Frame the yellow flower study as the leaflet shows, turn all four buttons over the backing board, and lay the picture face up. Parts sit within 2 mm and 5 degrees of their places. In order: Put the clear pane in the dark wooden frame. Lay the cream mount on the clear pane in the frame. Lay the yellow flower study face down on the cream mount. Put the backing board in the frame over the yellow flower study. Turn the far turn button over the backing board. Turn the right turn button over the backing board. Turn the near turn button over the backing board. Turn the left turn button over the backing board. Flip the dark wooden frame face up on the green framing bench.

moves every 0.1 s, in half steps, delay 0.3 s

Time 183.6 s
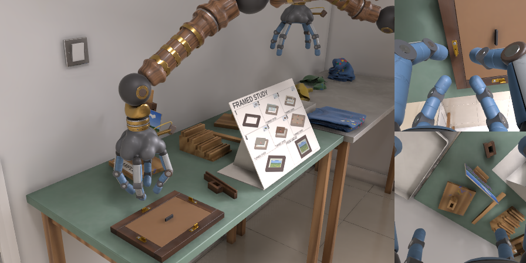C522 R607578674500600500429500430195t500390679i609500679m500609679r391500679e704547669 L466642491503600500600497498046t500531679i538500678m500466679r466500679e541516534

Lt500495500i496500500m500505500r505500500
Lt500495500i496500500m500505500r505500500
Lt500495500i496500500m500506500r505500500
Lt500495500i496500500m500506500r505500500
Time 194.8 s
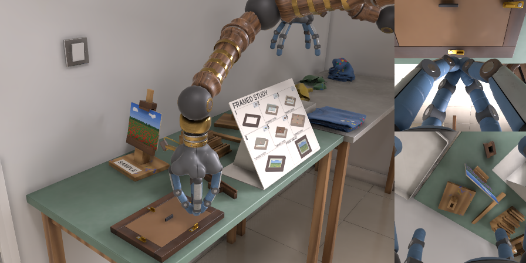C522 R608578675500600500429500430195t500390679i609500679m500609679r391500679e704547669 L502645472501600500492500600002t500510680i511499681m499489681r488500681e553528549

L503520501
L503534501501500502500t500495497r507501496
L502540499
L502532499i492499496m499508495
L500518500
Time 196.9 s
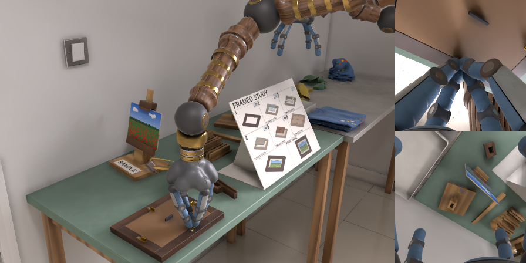C522 R608578675500600500429500430195t500390679i609500679m500609679r391500679e704547669 L500655472500600499439501579000t500510681i509498683m498493682r487503681e550530545

L485526496501422502500m500507496e490502482
L485524491501422502500t500492495i487504493m501511494r512498494e489504479
L488522488501422502500t500492496e488504477
L494518485501430502500t500494497i489502495m503511495r509498496e489502481
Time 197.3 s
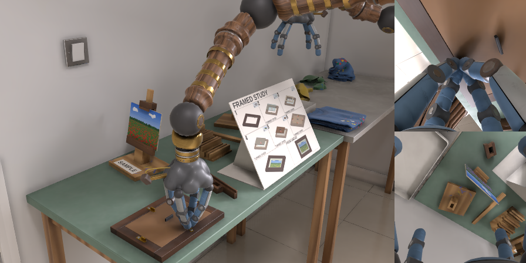C522 R608578675500600500429500430195t500390679i609500679m500609679r391500679e704547669 L497655472500600499405501530000t500510680i510498683m497492682r487503680e547527541

L501514493501476502500t500498499i498501499m501504498r503499498
L507510501501522502500t500501500i503501500m500499499r499501500
L508500503500532500500t500501499i504500499m501498498r499500499
L508490503500524500500t500502499i504500499m501497499r499500499
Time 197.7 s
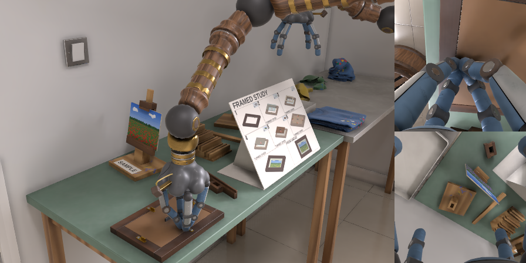C522 R608578675500600500429500430195t500390679i609500679m500609679r391500679e704547669 L495656471501600500403500474002t500509680i509498682m494488683r487503680e545525537

L507476501t500502499i504500499m501497499r499500498
L503466501501504502500t500495499i493502497m506507497r504496498
L497476497500510500500t500492496i485501492m506515492r512496494e497488499
L490490491500518500500t500481488i469501480m504531480r528497483
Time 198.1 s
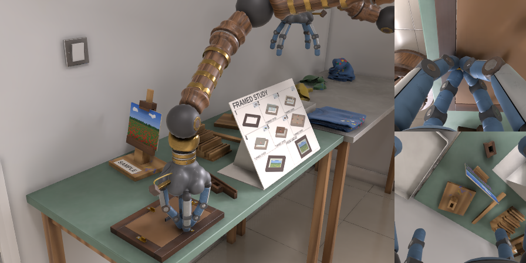C522 R607578674500600500429500430195t500390679i609500679m500609679r391500679e704547669 L495655471501600500400500491005t500511680i513498682m494487681r484504680e546525539

L479496487500532500500t500473479i457501465m502541467r540498469
L470496485500546500500t500471478i454501461m502543463r542498465
L466492482500558500500t500472479i455501462m502542464r541498466e490512476
L467488479500564500500t500475481i459501466m502539468r538498470e486506471
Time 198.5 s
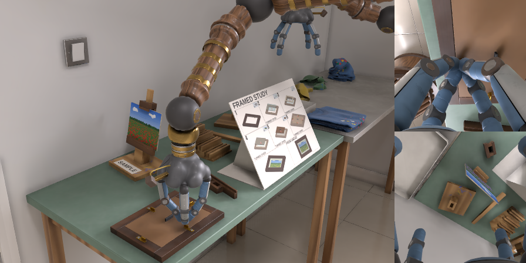C522 R608578675500600500429500430195t500390679i609500679m500609679r391500679e704547669 L494651470500600500400500499000t500509678i511499680m498491679r487502679e545522540

L468486481501566502500t500481486i466501475m501531476r530498478
L470486480501566502500t500487490i474500482m501523483r522497485
L470486480500566500500t500493494i483500489m500515490r514497491e492510475
L469488483500566500500t500499498i493499495m500505496r504497497e492506475
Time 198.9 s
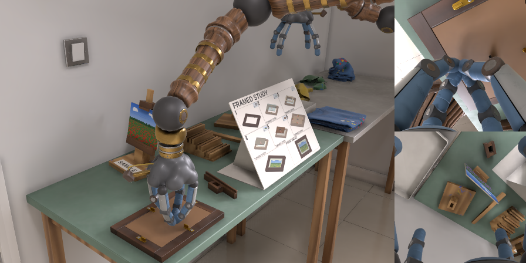C522 R607578674500600500429500430195t500390679i609500679m500609679r391500679e704547669 L487649466501600500409501540000t500507677i509499679m498493678r488502678e543524535

L466486482501566502500t500500499i495499497m499503498r502498499e487506471
L468488481501564502500i495500497e490508472
L468488481501558502500t500501501i498500500m500501500r501498501e488508468
L469490483501552502500m500501500
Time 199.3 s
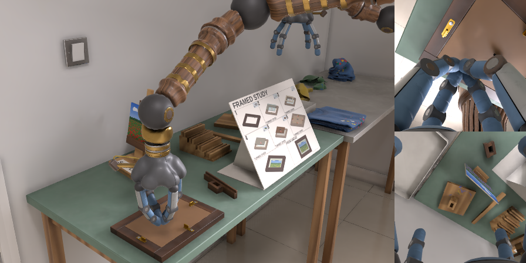C522 R607578674500600500429500430195t500390679i609500679m500609679r391500679e704547669 L479647462500600500441501580000t500509677i510499680m497492678r487502678e541526529

L477494486500536500500r503498500
L488496492500522500500t500499500r504498499
L498498496t500498500r505499499
L502498499r505499499
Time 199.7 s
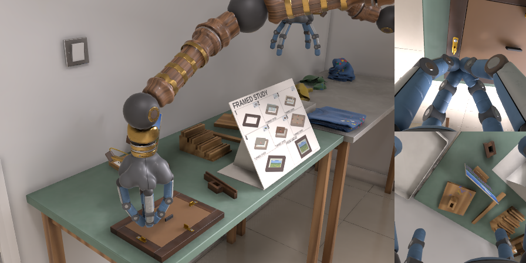C522 R607578674500600500429500430195t500390679i609500679m500609679r391500679e704547669 L471645458500600500482500598003t500511678i512499681m497489680r485501680e538527522

Lt500498500m499500499r506499499
Li498500498r504499498
Lt500499497i493500495m499505496r506499495
L504508498t500499497r506499495
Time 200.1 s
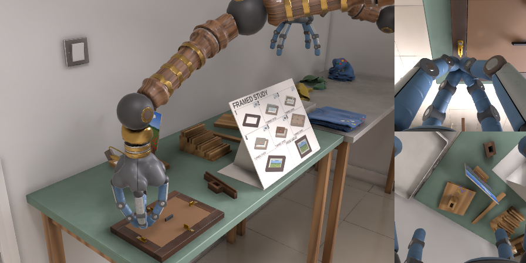C522 R607578674500600500429500430195t500390679i609500679m500609679r391500679e704547669 L469645457500600500492500600002t500511679i512498681m497489680r486501681e538528520

L504520500t500499498i493501496
L503532501
L501536502m500504498e503524486
L503530501e501516487
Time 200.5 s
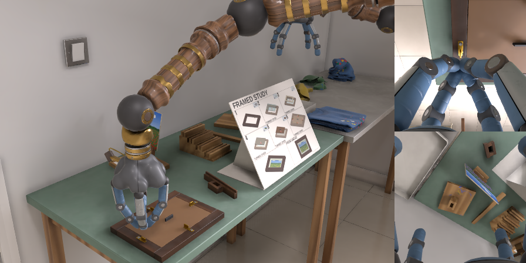C522 R607578674500600500429500430195t500390679i609500679m500609679r391500679e704547669 L469646457500600500492500600002t500511677i511499679m497489678r487501680e538528520

L503518501i494500497e504514494
L504510498
L502506499
L502506499
